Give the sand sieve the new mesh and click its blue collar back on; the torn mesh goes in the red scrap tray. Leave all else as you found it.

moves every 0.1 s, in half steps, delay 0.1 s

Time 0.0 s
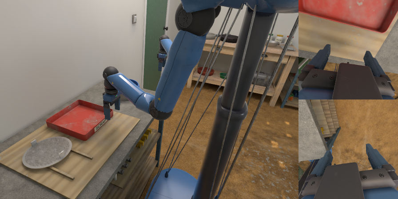C530 R534638624500600500534500594094e558591549 L459648466500600500535500594094e519603414

hold
B500497497
B500488488
B501476476
B501465465
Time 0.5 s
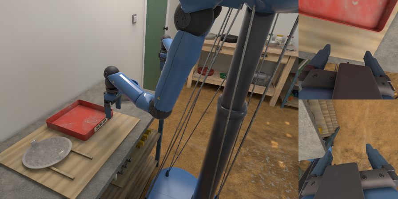C530 R540637627500600501537499593094e560591551 L461648471500600501537499593094e519603417

B501458458
B500454454
R503502503 B500454454
B500457457
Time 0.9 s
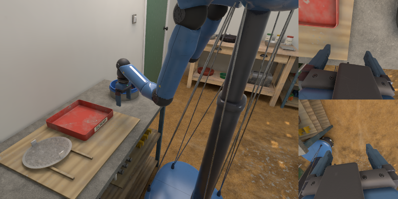C530 R571639649500600500549500587094e579591568 L473648505500600500549500587094e523603440

B500463463
B500473472
B501484483
hold
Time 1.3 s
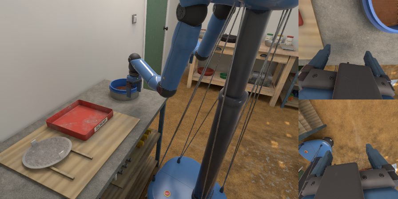C530 R598639662499600500557501582094e600590582 L485648528500600500557501582094e528602461

hold
L495500493
hold
hold
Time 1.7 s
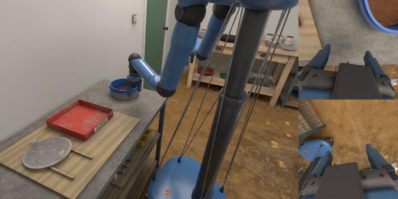C530 R597638661500600500558500582094e601591583 L484648528500600500558500582094e529602463

hold
hold
hold
hold
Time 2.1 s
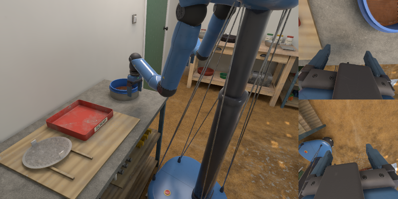C530 R598639662500600500558500582094e601591583 L485648529500600500558500582094e529603463

hold
R491498493500500500460 L497496503502504499460
R479498487500500500460 L496492512503508501460
R457498475500502500460 L492488523504516500460
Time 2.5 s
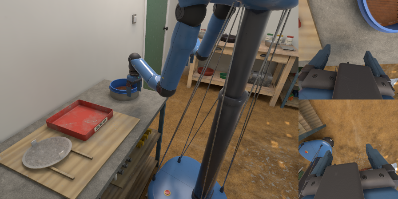C530 R596638661500600500558500582094e601591582 L484648529500600501559499580094e529602463

R437494463 L484482530508524499500
R420492453500502500460 L479478537511530500460
R414492449500502500460 L478476540512532502460
R413494447500502500470 L478474542512534502460
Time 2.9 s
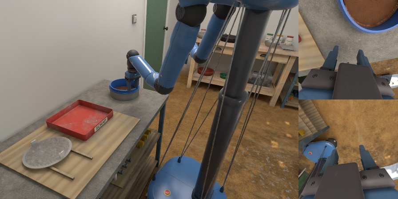C530 R582637652500600500559500581053e596594576 L481644536501600507574495567045e526601467

R413492447501502502500 L479472543512534502462
R412492450501502502500 L479474543512534504500
R412494450501502502500 L479474543512534504500
R411492448501502502500 L479474543512534504500
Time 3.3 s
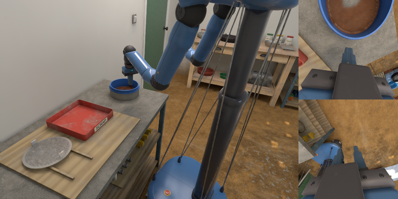C530 R562635641500600501560499580030e591597569 L476638546502599515589491545000e521599473

R413492447501502502500 L478474542511534506500
R413492447501502502500 L478474542512532508500
R412492450 L479474543514532507500
R412492450499502503500 L479472543514534507500
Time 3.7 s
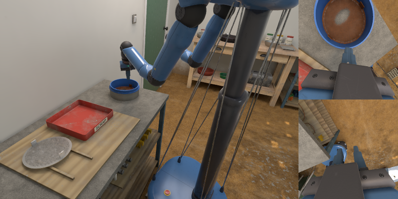C530 R543634630499600502561498579030e585598564 L471632555502597524598493520000e517595478

R414492449499502503500 L480474541512532508500
R413492447499502503500 L482476540510528509500
R411494448 L483478533509524507500
R411492448498502501500 L488484522509518505500
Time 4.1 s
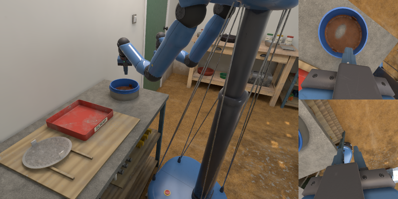C530 R526632620498600502563499578030e578597561 L468628564503595531600497499000e512592484

R413492447 L493490514506512504500
R413492447497502499500
R413492447497502499500 L501498502
R413492447498502501500
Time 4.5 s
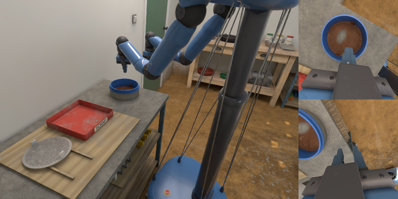C530 R504631607499600501564500577030e568593561 L466625567504594534599500489000e510590485

R416492448500502500500
R420492453500502500500
R431494459498502501500
R451494471
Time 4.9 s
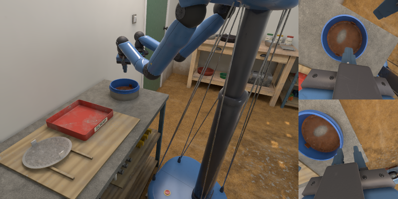C530 R487629597500600501565499576030e556588559 L466625567504594534599500489000e510590485

R471496482
R487498490500500500500
hold
hold
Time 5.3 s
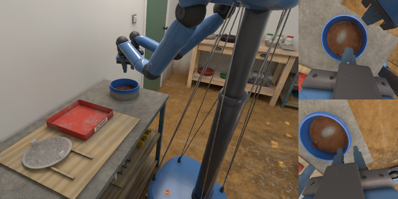C530 R480629592500600500566500576030e551584558 L466625567504594534599500489000e510590485

hold
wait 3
R503498501
hold
R501500502
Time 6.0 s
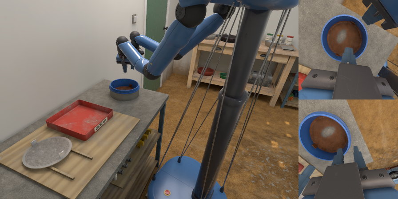C530 R480629593500600500566500575030e551584558 L466625567504594534599500489000e510590485

hold
hold
R499504498 L500504500
R499516498e500518500 L500518500e498516501
R502534499e500536500 L500534500e500534500
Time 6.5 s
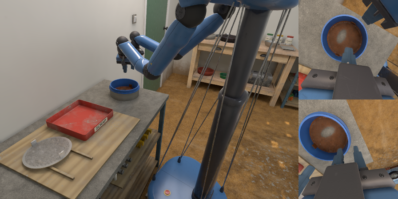C530 R480629593500600500566500575030e551584559 L466626567504594534599500489000e510590485

R500546500e502544499 L500544500e500544500
R498548501e502542499 L500548500e500542500
R500546500e502542499 L500548500e502542499
R502536499e500540500 L502538499e500540500
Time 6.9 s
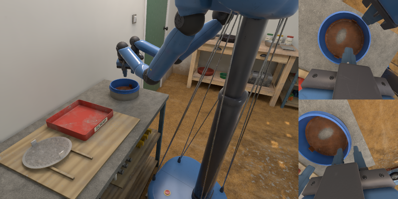C530 R480639593500600500566500575030e551593558 L466635567504594534599500489000e511598485

R502520499e498534501 L501520497e499534503
R500504500
L500498500
hold
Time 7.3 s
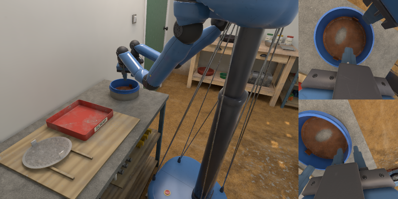C530 R480644593500600500566500575030e551600559 L466641567504594534599500489000e510605485

hold
hold
R501514502 L499512498
R502530504 L498526496
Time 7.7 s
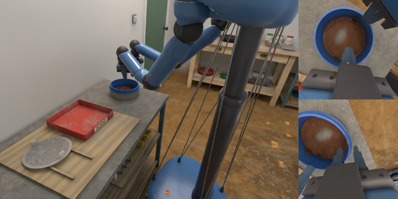C530 R480644593500600500566500575030e551599559 L466640567504594534599500489000e510605485

R502546504 L497548499
R501556502 L499568503
R502548499 L501576513
R500532500 L502576521
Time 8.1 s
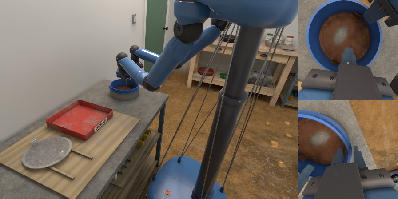C530 R480655593501600500566500575030e552600558 L465653567504594534599500489000e511606484

R500516500 L503564523
L503552518
L502536514
L502524510
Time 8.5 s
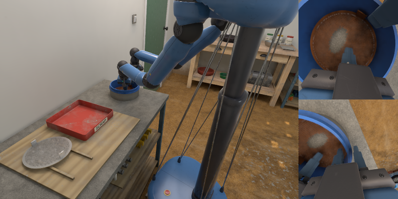C530 R480658593500600500566500575030e552600558 L466666572504594534599500489000e510604487

L500512506
hold
hold
R500500500500502500470
hold
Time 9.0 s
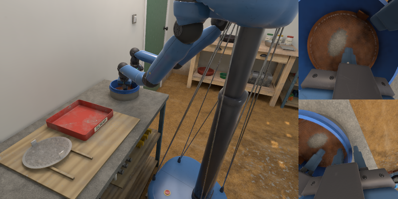C530 R480658593500600500566500575030e552600558 L466669573504594534599500489000e510603489

hold
hold
hold
hold
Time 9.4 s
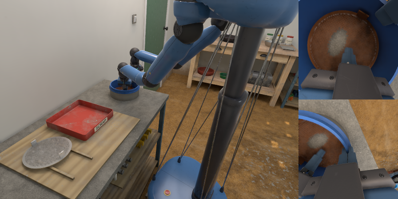C530 R480658593500600500566500575006e552600558 L466669573504594534599500489000e510603489

hold
hold
R500498500500500500500
hold
hold
L501498502
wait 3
L500510500
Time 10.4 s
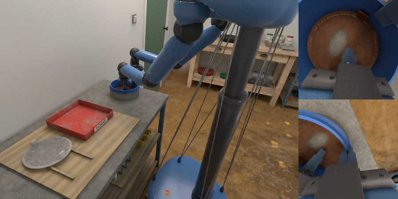C530 R480658593500600500566500575006e552600558 L466669573504594534599500489000e510603489

L502520499
L502520499
R500496500 L501528497
R500496500 L501534497
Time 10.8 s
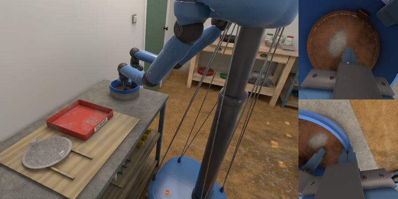C530 R480657593500600500566500575006e552600558 L466670574503594535599500489000e509602489

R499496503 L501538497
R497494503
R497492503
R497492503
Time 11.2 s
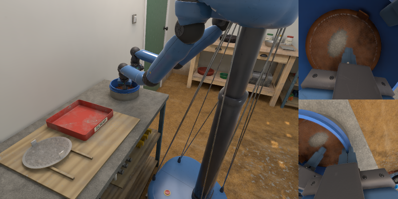C530 R481655593499600501567500575006e552600558 L466670574503594535599501489000e509602490

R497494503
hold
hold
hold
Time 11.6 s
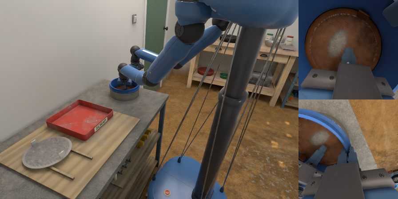C530 R481654593500600500566500575010e552600558 L466670574503594535599501489000e509602490

hold
L501526497
R495502504 L501508497
R497490503 L501476491
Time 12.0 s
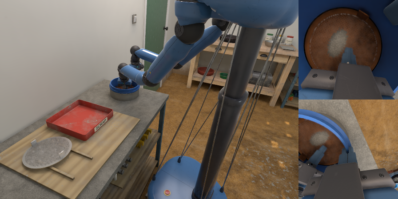C530 R481654593500600500566500575006e552600558 L466670574503594535599501489000e509602490

R499474503 L500436485497500499536
R500456500 L500404478500500500500
R501446497 L501396471
R502448499 L500396468
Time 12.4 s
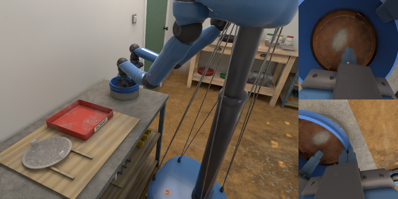C530 R480649594501600500566500575006e551600559 L465658571504594534599500489000e511605486

R503454503 L496398469
R511468515498504501500 L492404471496504502500
R523484529498508501500 L488414470494508502500
R539494547500514500500 L484438472491512504500
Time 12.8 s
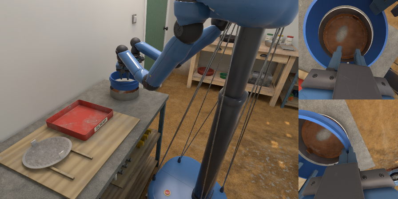C530 R481639595500600500567500574006e551599560 L465636564503594533599501488036e510605485

R551498561500518500500 L478464474487518505500
R560498572498520501500 L475488476483524507500
R565498579500520500500 L470506480480526508500
R566498581500522500500 L472526484479524507500
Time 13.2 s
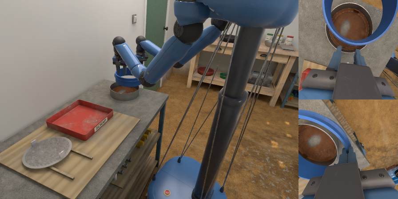C530 R492638608500600500576500565006e556600565 L460627558503597525597503475036e505601488

R566498581500522500500 L479542485481518506500
R565498579501522502500 L486562488483510505500
R565496577501522502500 L494578492484506504500
R559496569500518500500 L500584494487502501500
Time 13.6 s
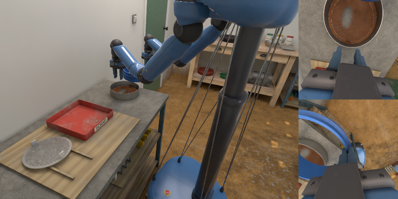C530 R506638626500600500586500552006e562601572 L455636555501600510592502462036e503599490

R548498558500514500500 L501576497490500502500
R532498541500512500500 L501556497493500503500
R521498524 L501534497494500502500
R510498509501502502500 L501514497
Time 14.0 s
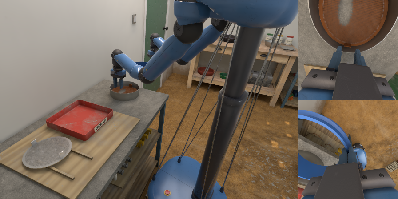C530 R517638638500600500591500542006e566599578 L455651555501600502592500460036e504599491

R503498501
hold
hold
L500500500
